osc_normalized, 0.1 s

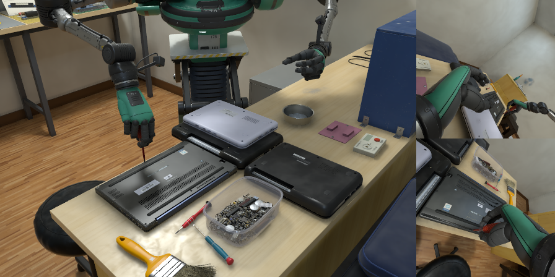R 530 -231 89, -11 -14 -99, 88 45 -16, 10, tips 16 33 124, 24 58 126, 6 56 125, -10 43 56, -22 42 51. L 363 211 207, 37 -93 -2, -93 -36 -3, 42, tips 15 -18 124, 23 -75 126, 6 -75 125, -10 -40 66, -21 -39 60. Base. Camera 1373 -137 584, -85 8 -51, 11 99 -2

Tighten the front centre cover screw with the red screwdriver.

[0.000, 0.000, 0.006, -0.001, 0.001, -0.013, 0.99, 0.000, 0.000, 0.000, 0.000, 0.000, 0.000, 0.000, 0.000, 0.000, 0.000, 0.000, 0.000, 0.000, 0.000, 0.000, 0.000, 0.000, 0.000, 0.000, 0.000, 0.000, 0.12, 0.000, 0.000, 0.000, 0.000, 0.000, 0.000, 0.000, 0.000, 0.000, 0.000, 0.000, 0.000, 0.000, 0.000, 0.000, 0.000, 0.000, 0.000]
